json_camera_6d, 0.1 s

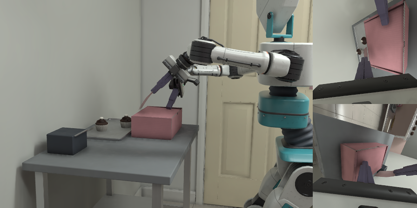R 63 13 1777, -35 75 -56, -16 -63 -76, 0. L -8 -63 1643, -70 66 29, 68 74 -5, 0. Base. Camera 418, 1 -99 -17
{"right": {"position": [0.063, 0.013, 1.777], "rotation": [0.924, 0.179, -0.339, -0.156, -0.633, -0.758], "gripper": 0.000}, "left": {"position": [-0.008, -0.063, 1.643], "rotation": [0.244, -0.161, 0.956, 0.675, 0.736, -0.049], "gripper": 0.000}, "base": [0.000, 0.000, 0.000]}

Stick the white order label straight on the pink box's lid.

{"right": {"position": [0.062, 0.018, 1.780], "rotation": [0.923, 0.179, -0.340, -0.161, -0.623, -0.766], "gripper": 0.000}, "left": {"position": [0.014, -0.066, 1.670], "rotation": [0.245, -0.162, 0.956, 0.677, 0.734, -0.049], "gripper": 0.000}, "base": [0.000, 0.000, 0.000]}
